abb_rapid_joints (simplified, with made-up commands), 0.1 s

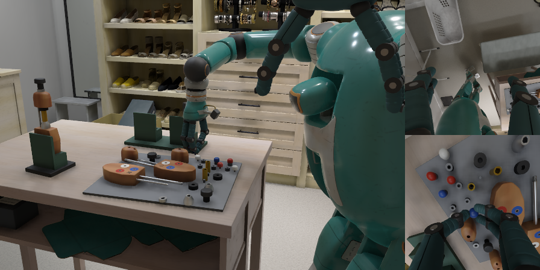R joints 74 67 -69 115 82 -82 14, 413 -225 78, 1 0 -100, 65 76 0, 8, tips 0 -13 145, 12 11 146, -12 13 147. L joints 107 113 -67 111 -62 112 -7, 299 437 383, -1 0 -100, 82 -58 -1, 126, tips 0 75 145, 12 -74 147, -12 -74 147. Torso joints 475. Base. Camera 467 852 466, -6 -95 -31, -100 7 0
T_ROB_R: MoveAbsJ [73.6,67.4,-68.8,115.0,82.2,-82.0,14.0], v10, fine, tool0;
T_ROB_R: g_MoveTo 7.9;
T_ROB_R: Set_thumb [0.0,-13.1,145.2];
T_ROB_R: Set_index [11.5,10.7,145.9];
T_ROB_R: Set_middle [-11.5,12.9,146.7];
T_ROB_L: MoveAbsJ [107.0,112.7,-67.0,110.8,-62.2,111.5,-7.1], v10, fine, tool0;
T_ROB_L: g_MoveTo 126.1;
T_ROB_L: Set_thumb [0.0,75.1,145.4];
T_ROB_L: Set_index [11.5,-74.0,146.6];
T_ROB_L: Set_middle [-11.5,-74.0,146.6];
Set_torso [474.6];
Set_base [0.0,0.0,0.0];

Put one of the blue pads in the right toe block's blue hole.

T_ROB_R: MoveAbsJ [77.0,62.5,-68.2,106.6,84.0,-84.5,10.7], v400, fine, tool0;
T_ROB_R: g_MoveTo 0.0;
T_ROB_R: Set_thumb [0.0,-5.3,142.4];
T_ROB_R: Set_index [11.5,6.9,144.6];
T_ROB_R: Set_middle [-11.5,6.0,144.4];
